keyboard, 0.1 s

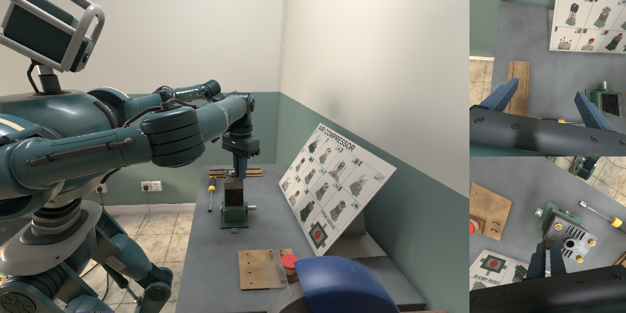R 13 319 636, -1 100 0, -66 -1 75, 9. L 11 284 909, 50 87 -6, -13 0 -99, 98. Base. Camera 497, 0 38 93, 100 1 0

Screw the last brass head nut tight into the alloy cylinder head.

R> e11 x3
